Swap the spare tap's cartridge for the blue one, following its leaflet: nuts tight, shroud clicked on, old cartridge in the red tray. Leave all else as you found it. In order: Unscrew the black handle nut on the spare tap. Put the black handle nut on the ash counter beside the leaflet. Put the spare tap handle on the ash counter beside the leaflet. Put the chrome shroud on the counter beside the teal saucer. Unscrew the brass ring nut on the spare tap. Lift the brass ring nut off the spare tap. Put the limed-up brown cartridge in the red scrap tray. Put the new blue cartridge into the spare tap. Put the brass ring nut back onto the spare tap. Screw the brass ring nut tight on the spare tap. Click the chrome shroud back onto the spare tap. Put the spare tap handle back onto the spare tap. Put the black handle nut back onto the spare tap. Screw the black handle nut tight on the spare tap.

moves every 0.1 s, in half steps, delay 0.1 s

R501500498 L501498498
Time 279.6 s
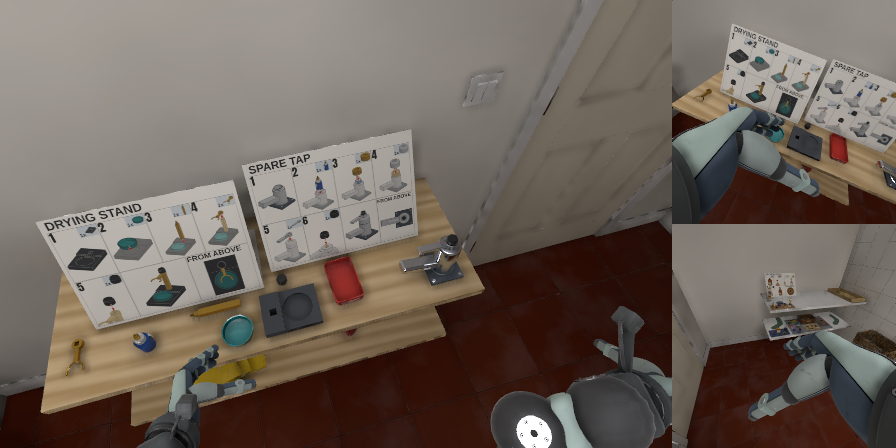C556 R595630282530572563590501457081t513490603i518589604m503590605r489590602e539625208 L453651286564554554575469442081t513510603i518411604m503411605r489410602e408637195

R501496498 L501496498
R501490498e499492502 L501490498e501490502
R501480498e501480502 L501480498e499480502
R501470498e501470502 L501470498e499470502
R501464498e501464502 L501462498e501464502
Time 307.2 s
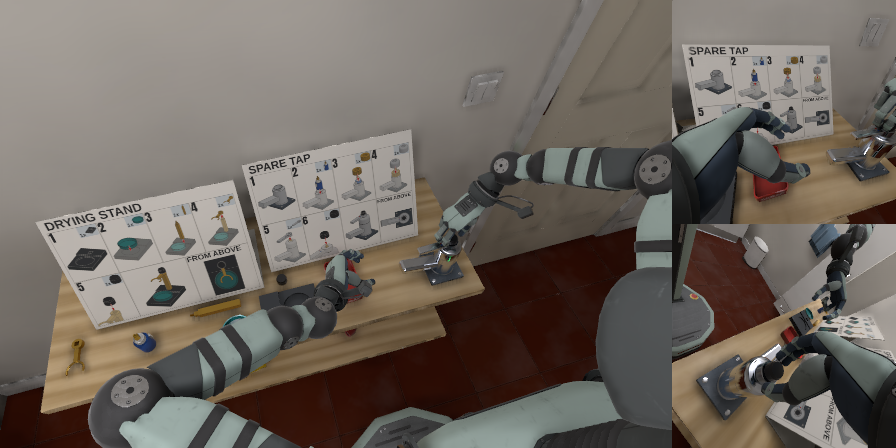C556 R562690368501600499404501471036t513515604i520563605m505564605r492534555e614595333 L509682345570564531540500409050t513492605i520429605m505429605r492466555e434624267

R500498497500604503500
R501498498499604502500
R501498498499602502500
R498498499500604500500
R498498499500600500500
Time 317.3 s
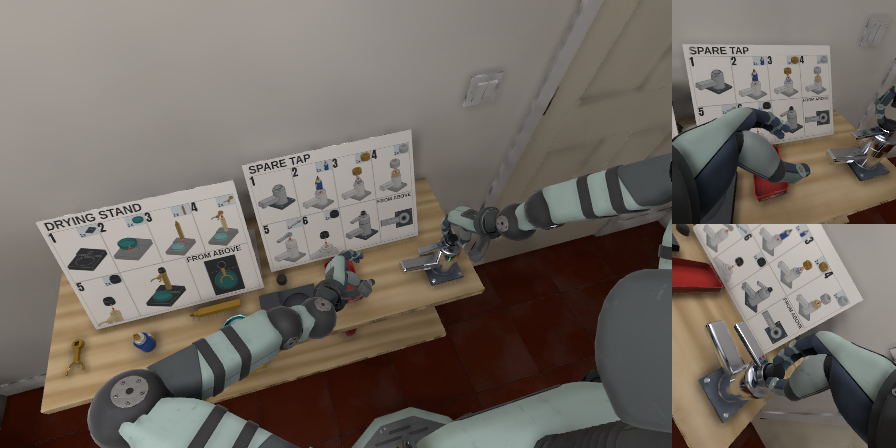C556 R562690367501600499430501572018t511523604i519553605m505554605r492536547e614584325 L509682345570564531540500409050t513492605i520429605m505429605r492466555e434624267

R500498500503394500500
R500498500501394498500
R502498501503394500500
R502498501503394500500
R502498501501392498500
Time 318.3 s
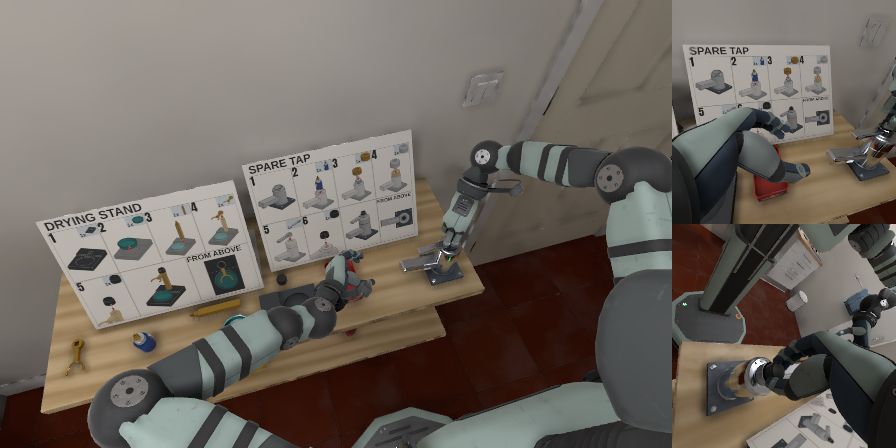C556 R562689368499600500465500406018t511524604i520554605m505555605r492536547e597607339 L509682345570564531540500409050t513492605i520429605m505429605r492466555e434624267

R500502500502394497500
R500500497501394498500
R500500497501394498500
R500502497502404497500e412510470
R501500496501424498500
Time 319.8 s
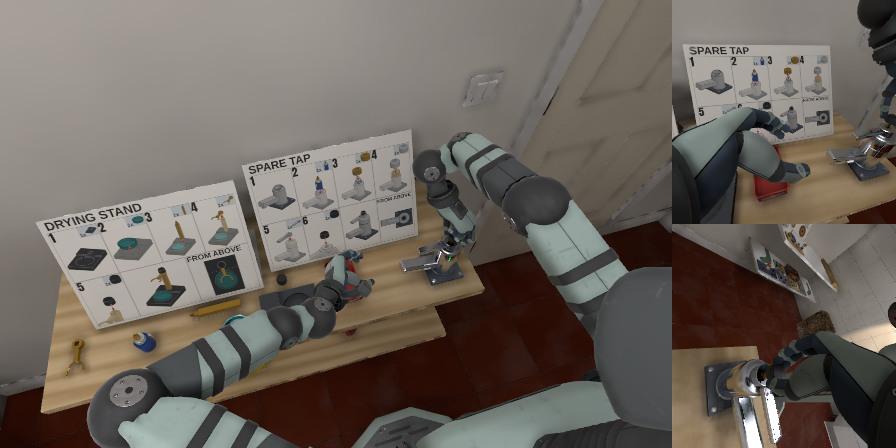C556 R562686368500600500580500440018t511524604i520553605m505555605r492536547e569611331 L509682345570564531540500409050t513492605i520429605m505429605r492466555e434624267

hold
R502492497
R502484497500504500500
R504488498500524500500
R504496498502548501500
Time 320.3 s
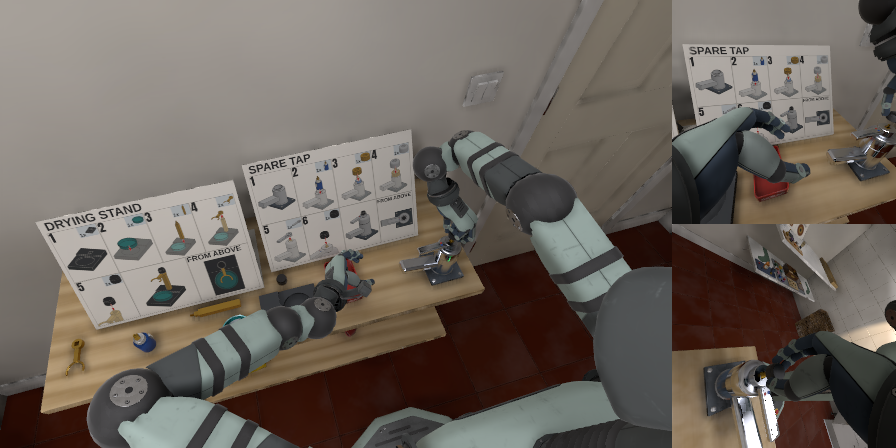C556 R562684368500600500575500434017t511524604i521553605m505555605r492536547e572609332 L509682344570564531540500409050t513492605i520429605m505429605r492466555e434624267

R506500499500572500500
R504500498499588502500
R504498498499594502500
R502498497500596500500
R502498497500596500500t503513496i498494498
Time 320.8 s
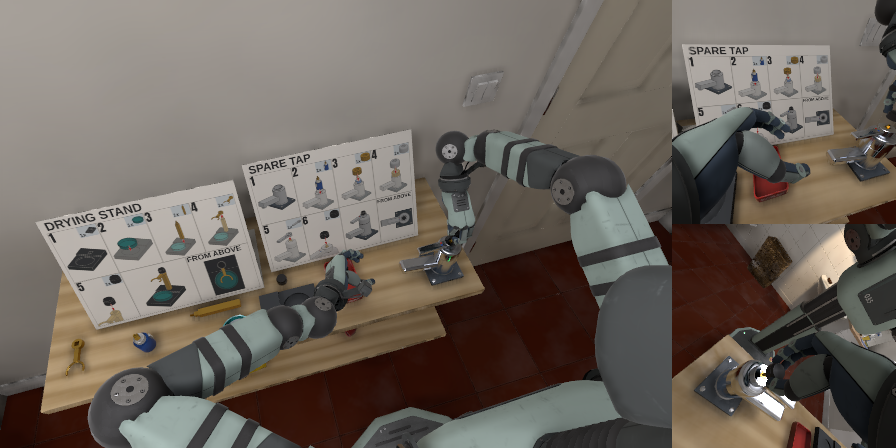C556 R562684368500600500504500400017t511524604i521553605m505555605r492536547e591606338 L509682345570564531540500409050t513492605i520429605m505429605r492466555e434624267

R501498498499592502500
R501498498500578503500
R501496498500560503500
R500482500499534502500
R501472506500516500500
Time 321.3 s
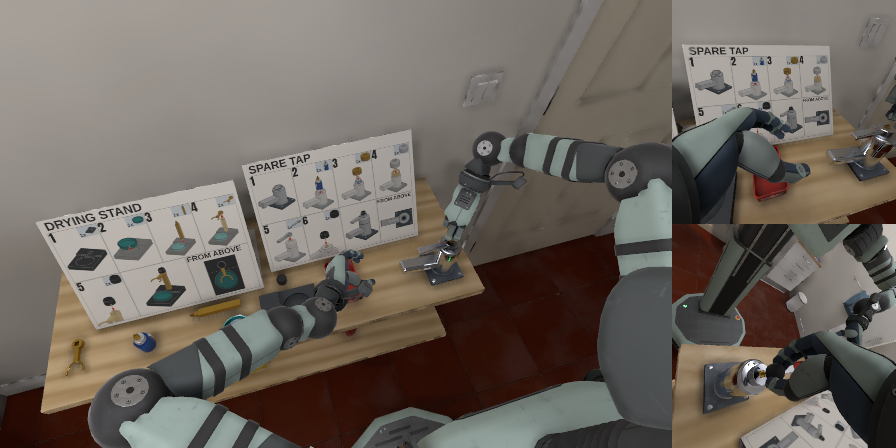C556 R562683368500600500443500418018t512523604i520553605m505554605r492536547e605600336 L509682345570564531540500409050t513492605i520429605m505429605r492466555e434624267

R501492521500518500500
R502520540500528500500
R503536548500532500500
R503536548500534500500
R502536547502534501500
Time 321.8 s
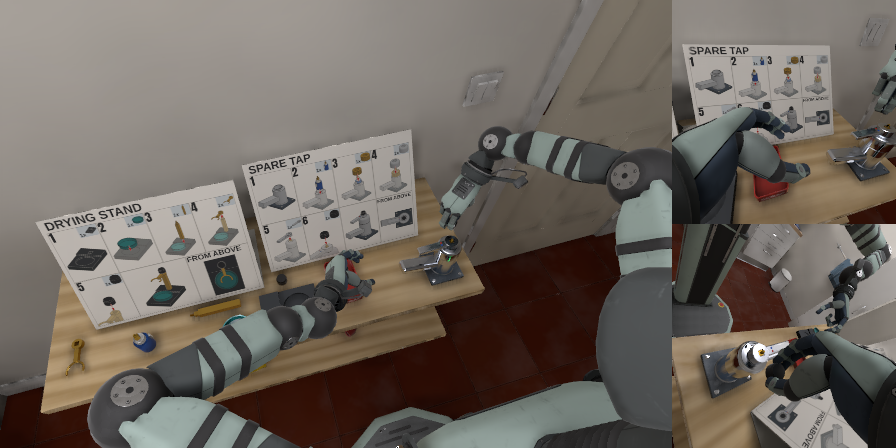C556 R562687379501600500424500435018t512523604i520553605m505554605r492536547e608607340 L509682345570564531540500409050t513492605i520429605m505429605r492466555e434624267

R502536547502534501500
R502542540500530500500
R501548531500524500500
R501556521502516501500
R503564512502510501500
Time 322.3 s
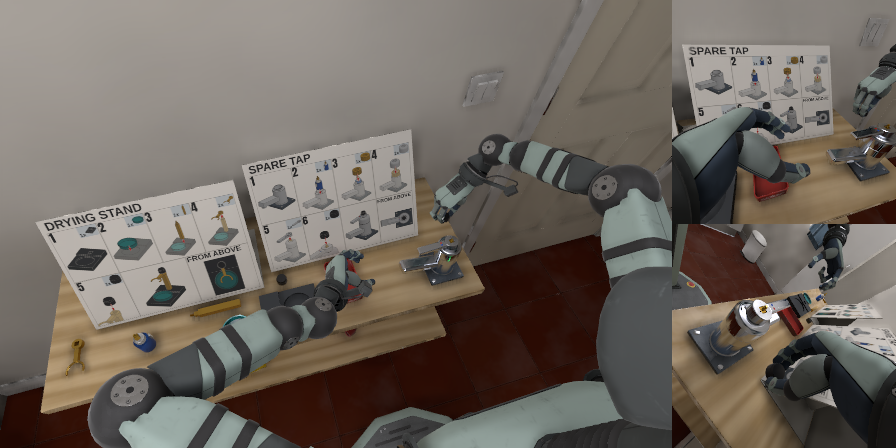C556 R562700389500600500410500455018t512523604i520553605m505554605r492536547e608621343 L509682345570564531540500409050t513492605i520429605m505429605r492466555e434624267

R502568504
R501572498
R501568496501500498500
R501558496
R501542498
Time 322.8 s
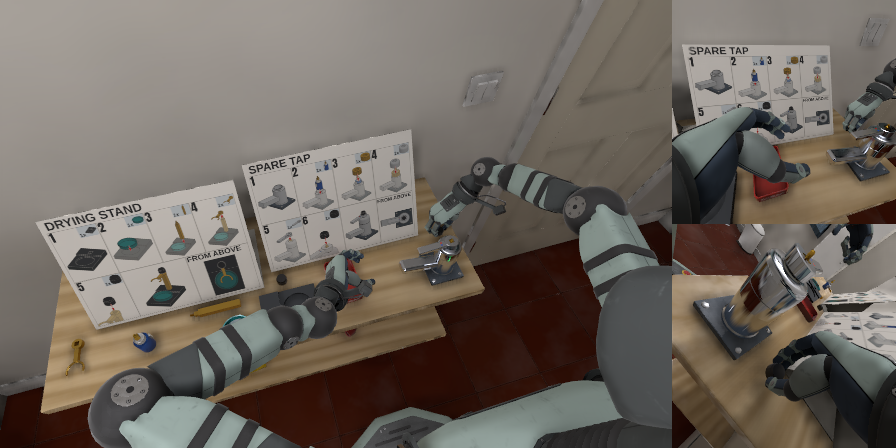C556 R562719390500600500410500457018t512523604i520553605m505554605r492536547e606636345 L509682345570564531540500409050t513492605i520429605m505429605r492466555e434624267

R502530497
R502520497
R500510497
hold
R501502496
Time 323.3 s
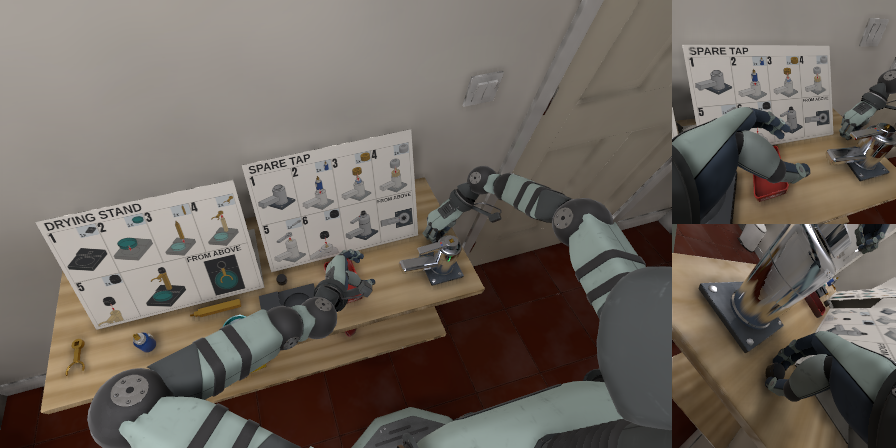C556 R562724390500600500410500457018t512523604i520553605m505554605r492536547e605641344 L509682344570564531540500409050t513492605i520429605m505429605r492466555e434624267

hold
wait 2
Rt500507498i500497499m500497499 L516500505498502506500
Rt500500501i500499500m500499500 L533500513497506513500e526480551
Rt500499500i500501500m500501500 L553498523496508522500e547460577
L566498529492510529500e575444599
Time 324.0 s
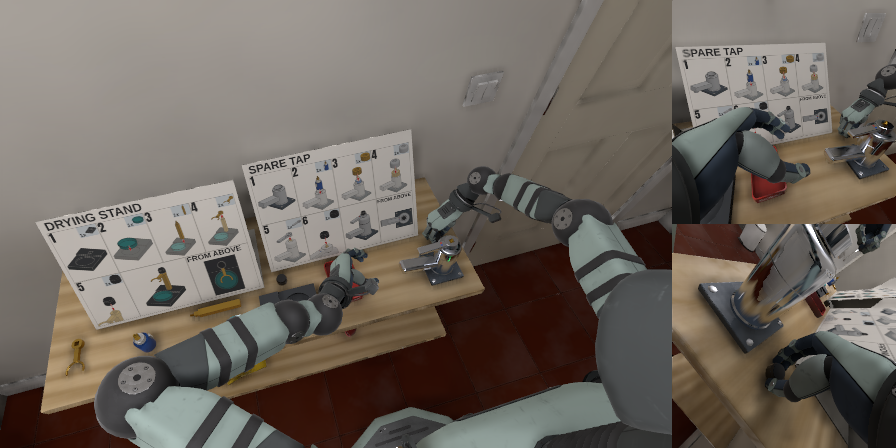C556 R562724390500600500410500457019t512522605i520553605m505554605r492536547e605641344 L513683346566569528538501407050t513492605i520429605m505429605r492466555e439619277

Rt500500499i500502500m500502500 L575500531493510532500
R502498497t500499500i500502500 L576500529493510532500
R502484497t500495500i500506500m500506500 L576500529491512534500
R502468494t500492500i499510500m500508500r500499504 L570500527491512531500
R502472494t501494500i500508500 L543500513495506519500e557502537
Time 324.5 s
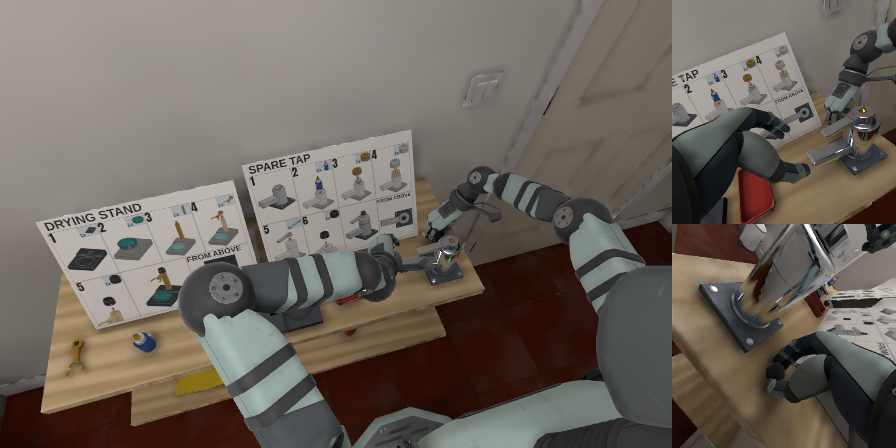C556 R562722390500600500410500457027t512519604i520558605m505559605r492536547e605638345 L533684355544588515527503404050t513492605i520429605m505429605r492466555e469604300

R499488494t501498500i500504500m500503500r500499505 L513498500e498538516
Rr500499505 Le474552508
Le475552506
R506490495496508502500t500496500i500504500m500504500 L518500506498504509500
R522476494491518505500t500493500i500507500m500507500 L552502521494508521500e576498536
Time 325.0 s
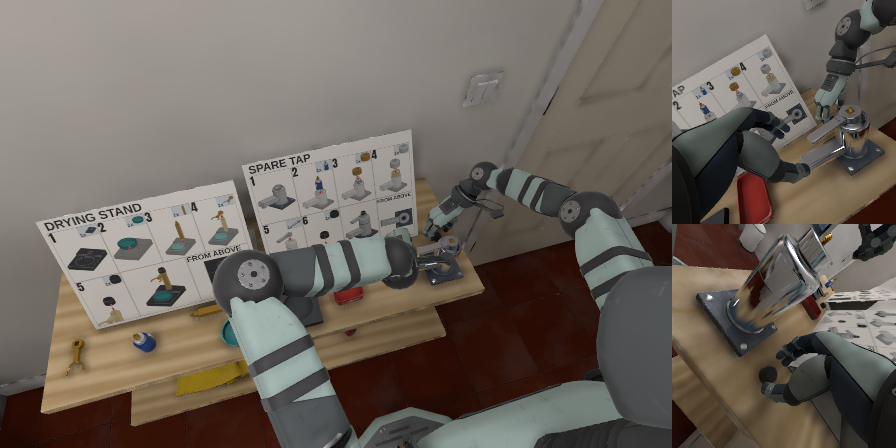C556 R562720390500600499409500458036t513515604i520564605m505564605r492534555e607636345 L536684356539591514525504403050t513492605i520429605m505429605r492466555e469613304

R535470491488524509500 L578502527492510529500e614490543
R541474489485528509500 L582502528491512534500e623490535
R539476489484532511500 L576500529491512534500
R534476489484532511500 L570502527494512531500
R534476489484532508500 L560502521495510526500
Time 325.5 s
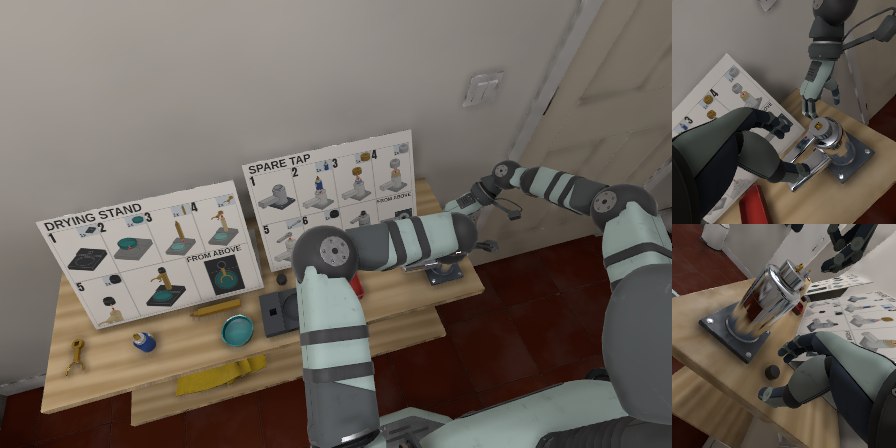C556 R571713388491599488402489483049t513508604i520571605m505570605r492534555e621630343 L556685364513599503514501401050t513492605i520429605m505429605r492466555e502611311

R535476487484532508500 L543500516495506519500
R535476487484532511500 L525498510499504512500
R537478488484530511500 L509498502
R536478490484530508500e557500476
R536476490484532508500e558498471
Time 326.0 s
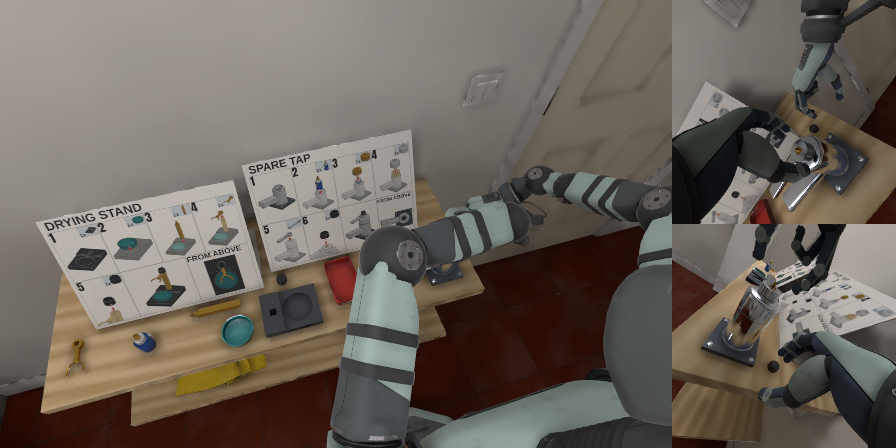C556 R581707385477595477403481516050t513508604i520571605m505571605r492534555e637626337 L564686367500600500509500400050t513492605i520429605m505429605r492466555e514612311

R537478488484532511500e551500471
R538478487484532511500
R538478487483530509500
R537478488483530509500
R535478487485532509500
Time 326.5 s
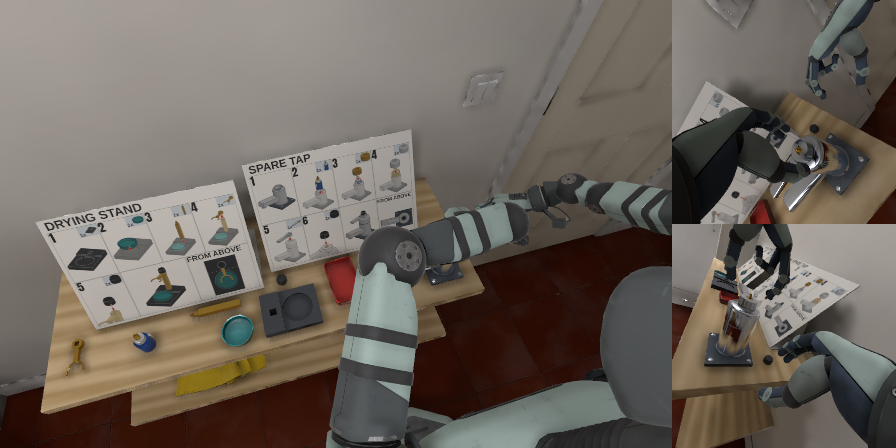C556 R591701383462588472415478547050t513508604i520571605m505571605r492534555e650625328 L564686367500600500509500400050t513492605i520429605m505429605r492466555e514612311

R535478487485532509500
R535478487483530509500
R535478487483530509500
R537478488484532511500
R538478487485532509500
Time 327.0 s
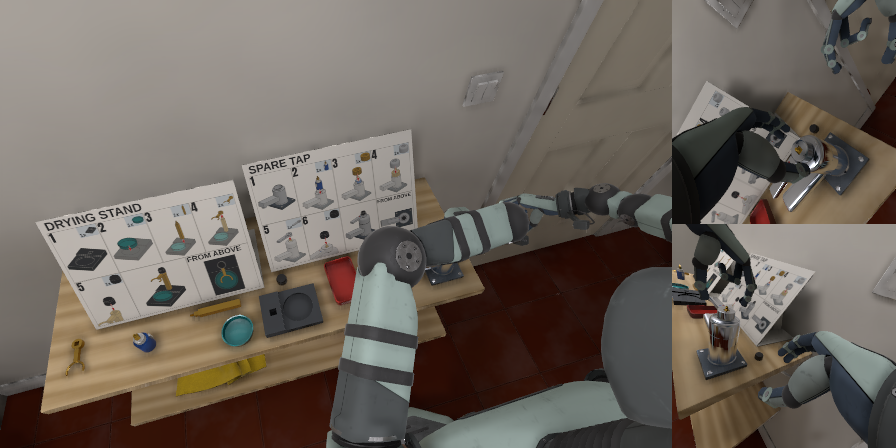C556 R601695380446580473435481574050t513508604i520571605m505571605r492534555e663625316 L564686368500600500509500400050t513492605i520429605m505429605r492466555e514612311

R537478485484532508500
R537478485483530509500
R535478487483530509500
R534478486484532508500
R532478485485532509500e527596432
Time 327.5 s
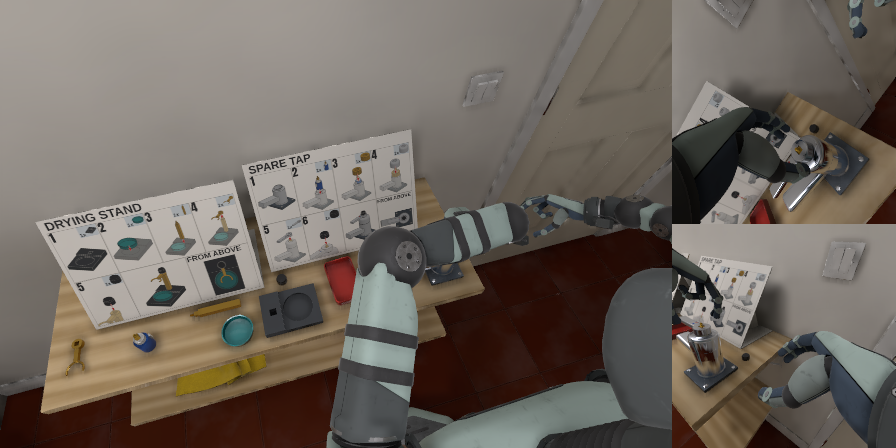C556 R612690378433572481463490592050t513508604i520571605m505571605r492534555e673635298 L564686367500600500509500400050t513492605i520429605m505429605r492466555e514612311

R532478482484530511500e512584446
R535482481484526508500e505552461
R523482490488518506500e500532477
R513490493493512502500e500516490
hold
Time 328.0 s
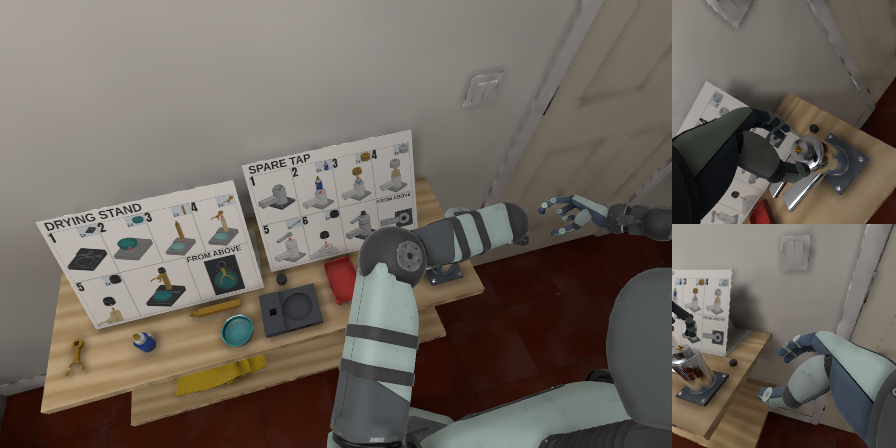C556 R620685376424564490486500599050t513508604i520571605m505571605r492534555e675650288 L564686367500600500509500400050t513492605i520429605m505429605r492466555e514612311

hold
hold
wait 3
R497496498 L495498496
R495494496 L492500497
hold
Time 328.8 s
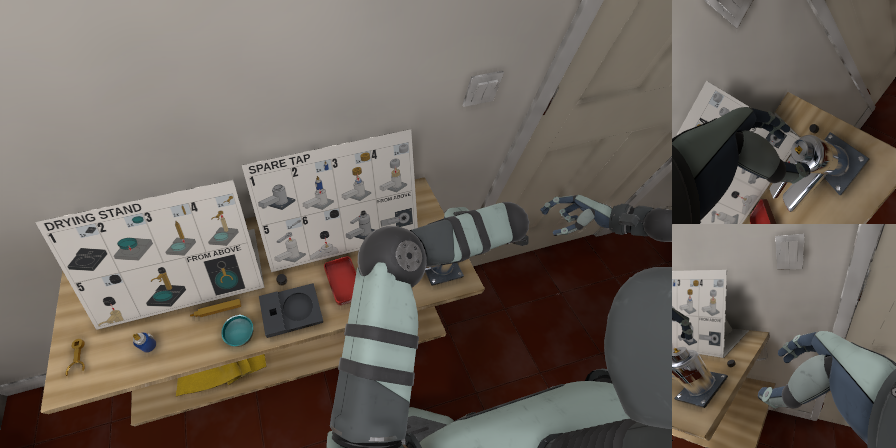C556 R620684376424564490487500599050t513508604i520571605m505571605r492534555e675650288 L563686367500600500509500400050t513492605i520429605m505429605r492466555e513612311

R496498495
hold
hold
L500506497t500498500i500502500m500502500
L498514499t500496500
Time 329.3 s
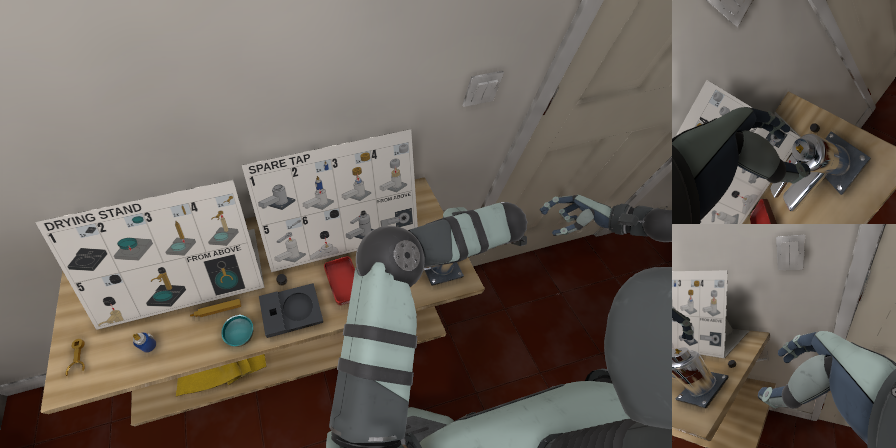C556 R619684376424564490487500599050t513508604i520571605m505571605r492534555e675650288 L563687367500600500509500400049t513492605i520429605m505430605r492466555e513612311

L497524500t501487499i500506500m500506499r500500498
L497528500t500498500i500501500m500501500r500500501
L498524499500500500500t500503500r500500501
L498512496t499506500
L498504496m500499500
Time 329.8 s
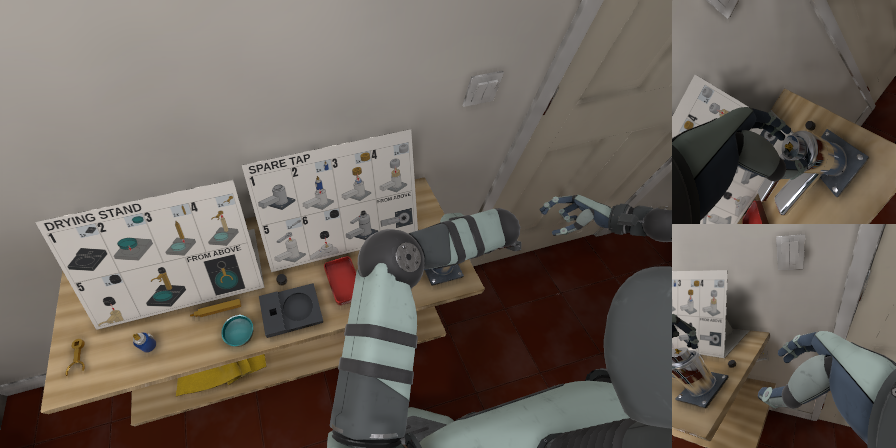C556 R619684376424564490487500599050t513508604i520571605m505571605r492534555e675650288 L563693368500600500509500400044t513488604i520432605m505432605r492466556e514615312

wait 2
Lt500498500i500502500m500502500
Lt500494500i500505500m500505500
Lt500491500i500508500m500509500
Lt500489500i500510500m500510500
Lt500489500i500511500m500511500
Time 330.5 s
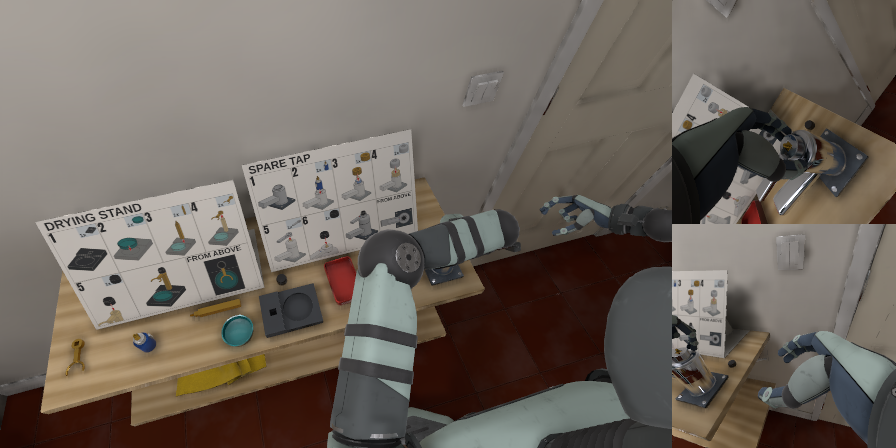C556 R619684376424564490487500599050t513508604i520571605m505571605r492534555e675650288 L563693368500600500509500400033t513483604i520438606m505438605r492466556e514616312

Lt500498499i500502499m500501499
Lt501489497i499505498m500505497r500500498
Lt502479493i499509497m500509496
Lt503476492i499511497m500511496r500500497
L498492496t503475491i499514496m499513495
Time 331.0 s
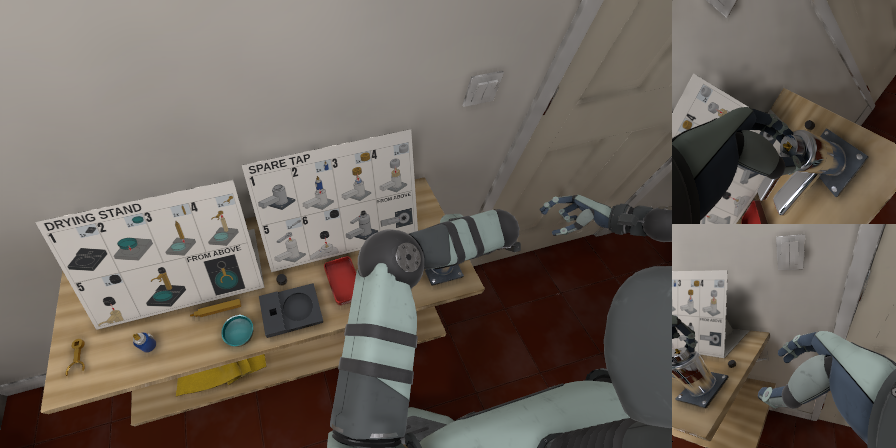C556 R619684376424564490487500599050t513508604i520571605m505571605r492534555e675650288 L563693368500600500509500400025t513479604i520441605m505441605r492466554e514616312

L500486497r500500498
L500476497r500500498
L500468497r500500498
L498464496
L497468498r500500498
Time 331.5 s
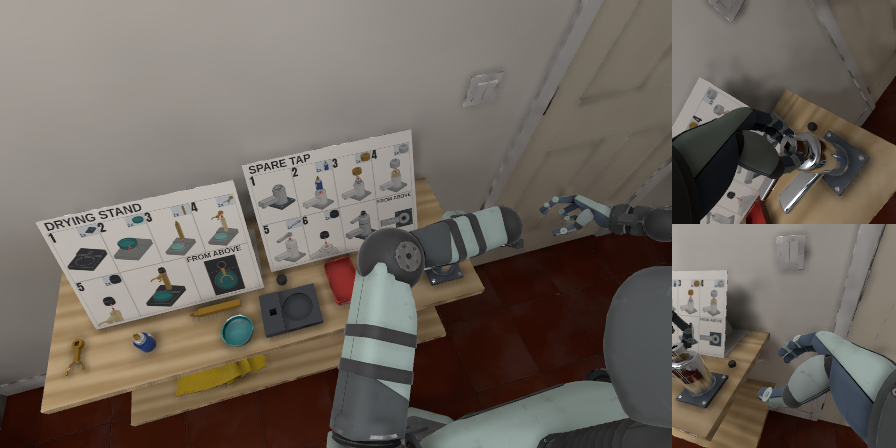C556 R619684376424564490487500599050t513508604i520571605m505571605r492534555e675650288 L563688368500600500509500400024t513478604i521442605m504442605r492466551e513612311

L497480498
hold
Lr500499498
hold
hold
L494484498500502500500
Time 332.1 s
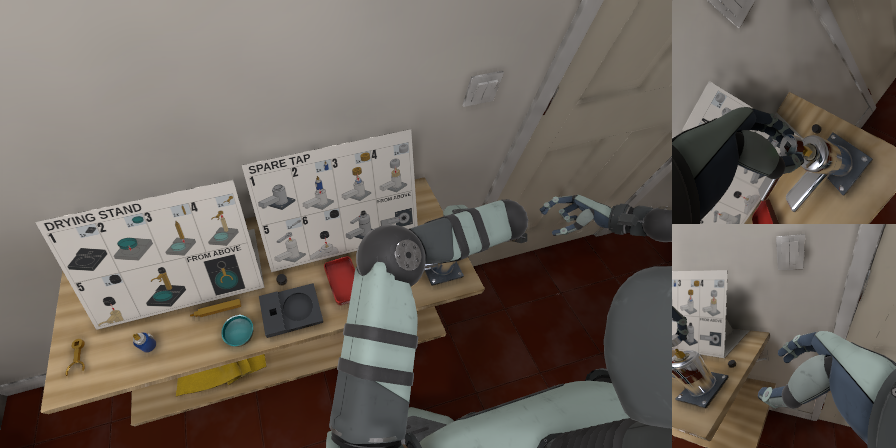C556 R619684376424564490487500599050t513508604i520571605m505571605r492534555e675650288 L563684368500600500509500400024t513478604i521442605m504442605r492465548e513611310

L484476498500506500500r500499499
L457506500500518500500
L430546502500530500500e409524513
L418568502500534500500
L416570503500534500500
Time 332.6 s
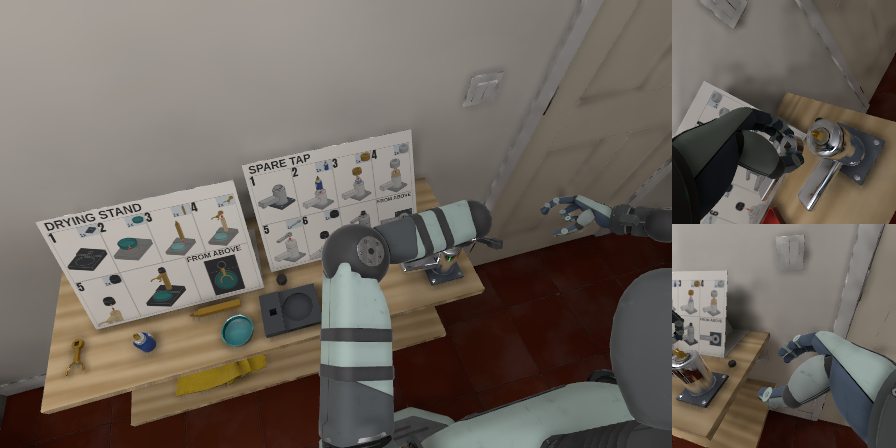C556 R619684376424564490487500599050t513508604i520571605m505571605r492534555e675650288 L550691369499600500489500401024t513478604i521442605m504442605r492464547e495613312

L422568503498534499500
L426568501498534499500
L432568500501532498500
L442568500501526498500
L461576498500516500500
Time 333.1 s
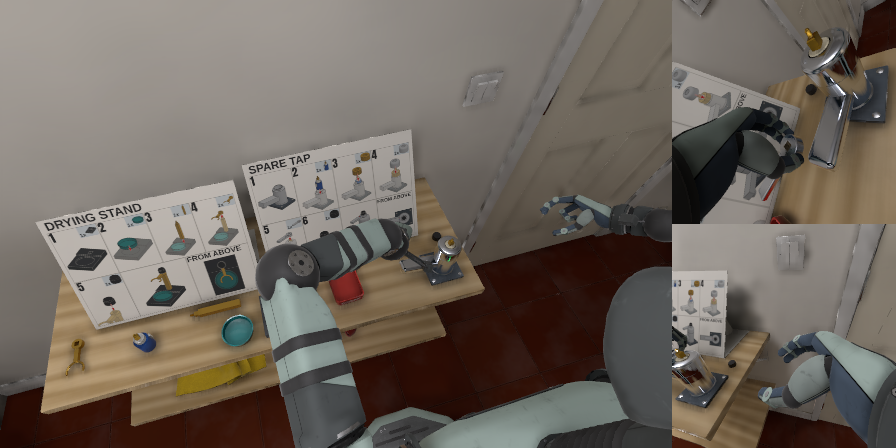C556 R619684375424564490487500599050t513508604i520571605m505571605r492534555e675650288 L531710370500600500461500408024t513478604i521442605m504442605r492464547e475623309

R498498499 L483566499e495552504
L497548498500502500500e504542505
L500530497
L500518497
L498512496
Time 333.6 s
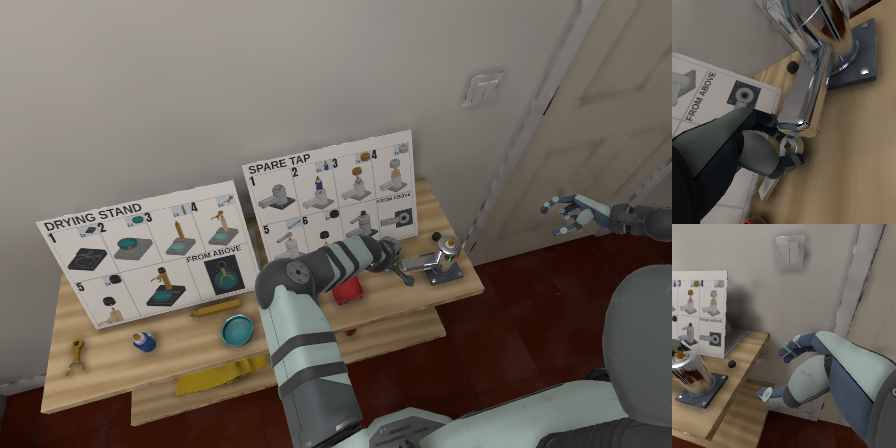C556 R619684376424564490487500599050t513508604i520571605m505571605r492534555e675650288 L529723370500600500458500409024t513478604i521442605m504442605r492464547e475632310

hold
hold
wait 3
Lt501487497i499506499m500506499
Lt500501500i500501500m500501500
Li500499500m500499500
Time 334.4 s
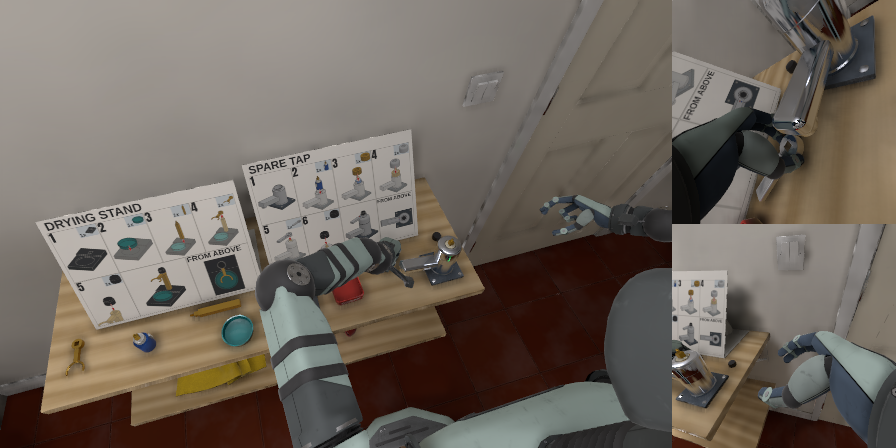C556 R619684376424564490487500599050t513508604i520571605m505571605r492534555e675650288 L529723370500600500458500409025t513479604i521442605m504442605r492464547e475633310

hold
Lt500499500i500498500m500499500
Lt500501500i500498500m500498500
Lt500505500i500494500m500494500
Lt500510500i500489500m500489500r500501504
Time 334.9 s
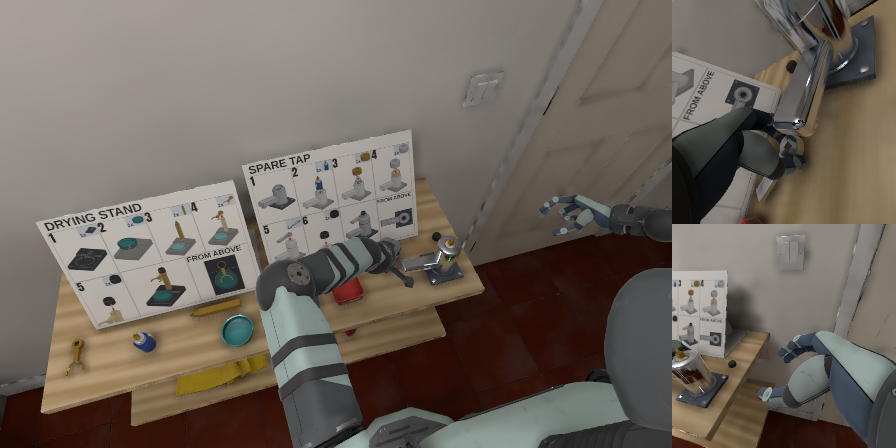C556 R619684376424564490487500599050t513508604i520571605m505571605r492534555e675650288 L529723370500600500458500409028t513481604i521440605m504440605r492464547e475633310

Lt500512500i499486500m501487500r500502505
Lt500511500i499487500m501489500r500502506
Lt500508500i499490500m501492500r500501505
Lt500500501m501495501
Lt500497501i500499501m501498501r500499502
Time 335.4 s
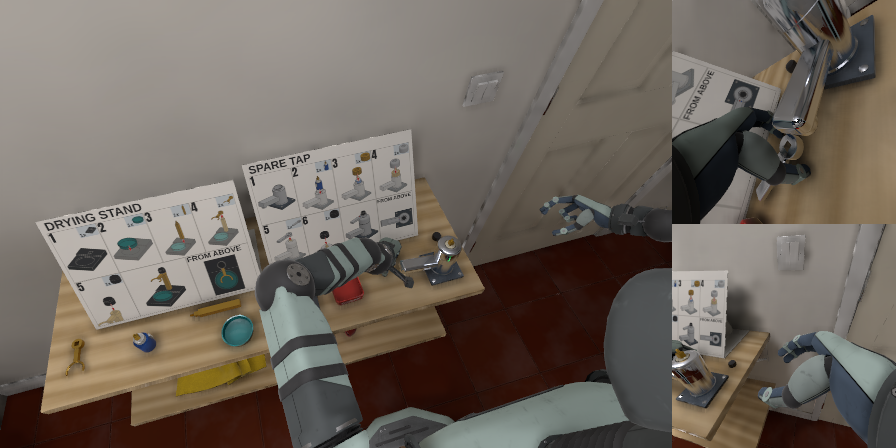C556 R619684375424564490487500599050t513508604i520571605m505571605r492534555e675650288 L529723370500600500458500409056t513495604i520426605m505427604r492467554e475633310

Lt500497500i500502500m500501501
Lt500487499i500509500m500505500
Lt501477497i500513500m499510499r500500497
L498496496t502471494i499515499m499514498
L498478496t501480496i499513499m500512499
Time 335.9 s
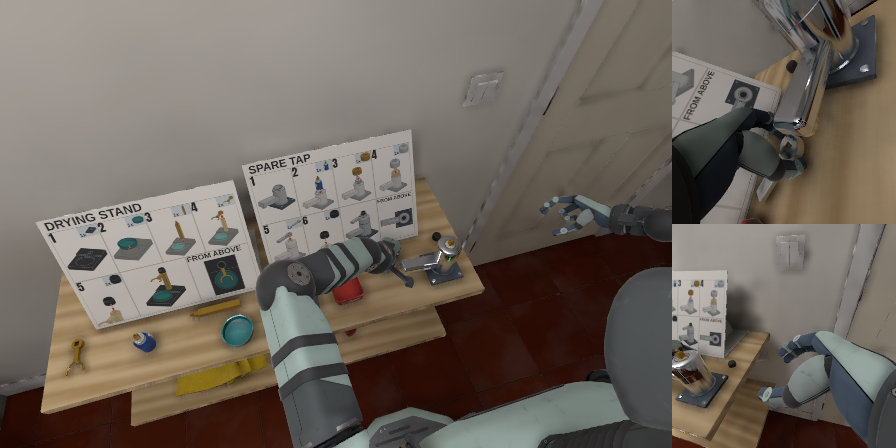C556 R619684376424564490487500599050t513508604i520571605m505571605r492534555e675650288 L529723370500600500458500409027t514475602i519435605m505435604r492466553e475632310

L498452496501494496500t499516502i501496500m500496501r500500503
L498430496503486487500t499520502i501494501m501494502
L498422496502480481500t499521501i501493500m501493501
L498426496500476477500t499507500i500498500m500498500e466480481
L504440495501474476500t500499500e469488481
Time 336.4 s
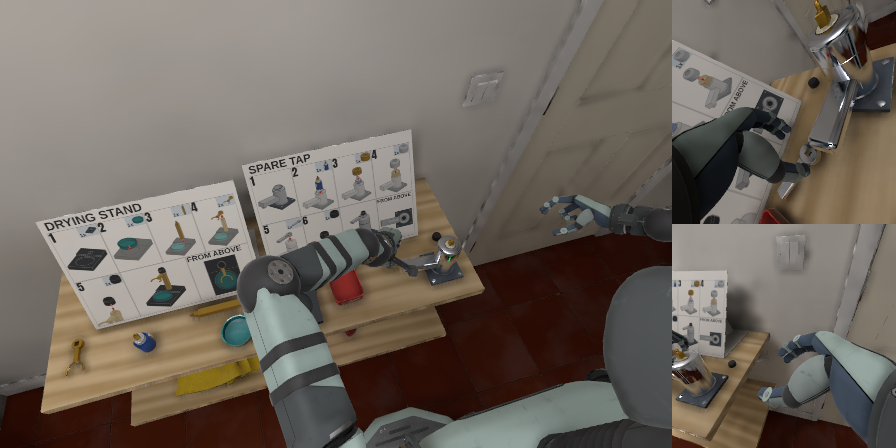C556 R619684375424564490487500599050t513508604i520571605m505571605r492534555e675650288 L529706370513599502471505404052t512494604i520430605m506430605r492466556e468624306

L511456493502472474500t501500500i500497500m500497500e480494487
L520470490502472474500t500504500i500493500m500493500e485504491
L525482487502474474500t500509500i500490500m500490500e491516498
L528490487502474474500t500511500i500489500m500489500e498522503
L528492487501474476500t500510500m500490500
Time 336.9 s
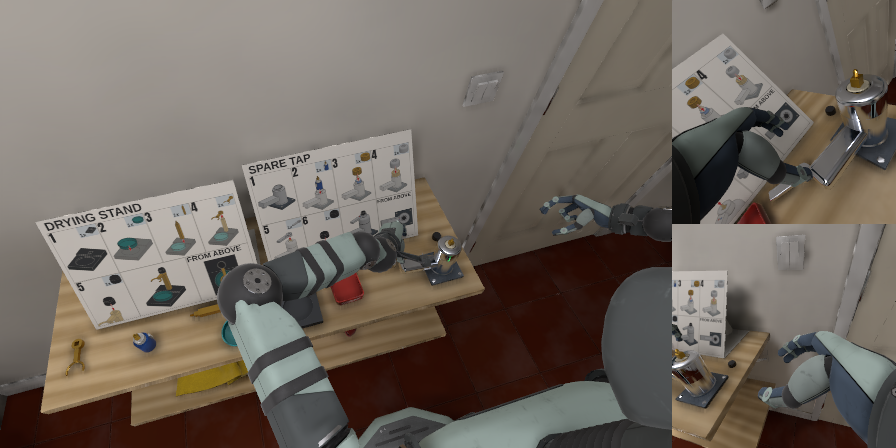C556 R619684376424564490487500599050t513508604i520571605m505571605r492534555e675650288 L535698368536593510499511401067t513500605i520420605m505421605r492466556e464625304

L529492485501474476500i500494500
L531490486504474475500t500503500
L531492486504474475500
L529492485502474474500
L531492483502474474500
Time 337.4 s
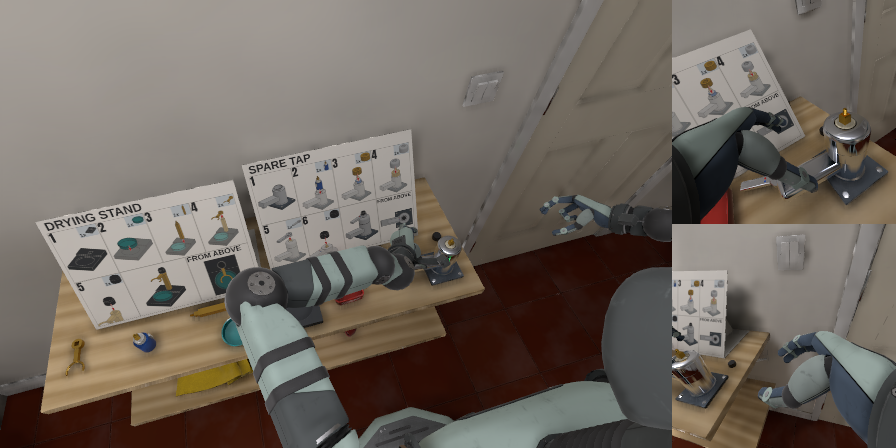C556 R619684376424564490487500599050t513508604i520571605m505571605r492534555e675650288 L544695365553582523526510404080t513507604i520414605m505414605r492466556e466631305

L529490485501474476500
L529492485501474476500
L531492486502474474500e523540510
L529494485503476477500
L521494489502482484500
